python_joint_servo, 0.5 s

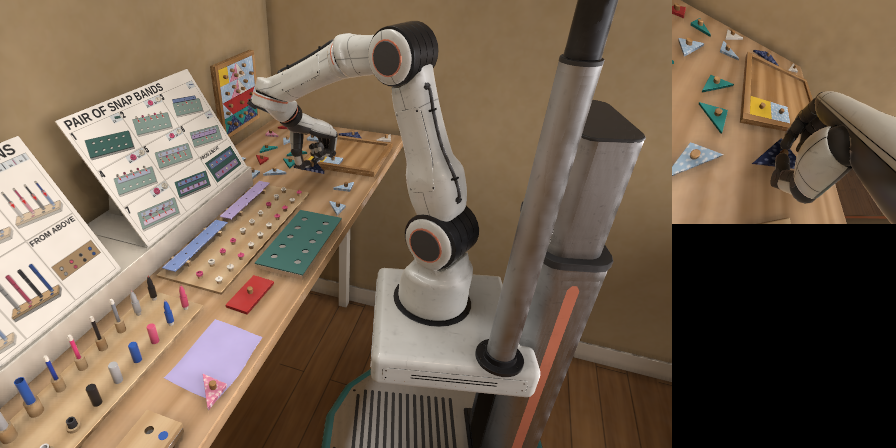R joints 36 15 103 -67 84 86, 399 -427 44, -3 -4 -100, -63 -78 5, 0, tips 24 50 155, 26 79 157, 9 62 99, -14 58 88, -30 57 80. Torso joints 390. Base. Camera 179 801 640, 10 -84 -54, -99 -12 0
arm.servo_j([0.629, 0.256, 1.792, -1.164, 1.468, 1.501])
arm.gripper.move(0.000)
arm.move_thumb(0.024, 0.050, 0.155)
arm.move_index(0.026, 0.079, 0.157)
arm.move_middle(0.009, 0.062, 0.099)
arm.move_ring(-0.014, 0.058, 0.088)
arm.move_little(-0.030, 0.057, 0.080)
torso.move(0.390)
base.move(0.000, 0.000, 0.000)

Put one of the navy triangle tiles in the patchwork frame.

arm.servo_j([0.846, 0.006, 2.046, -1.002, 0.870, 1.106])
arm.move_thumb(0.024, 0.052, 0.154)
arm.move_index(0.026, 0.077, 0.156)
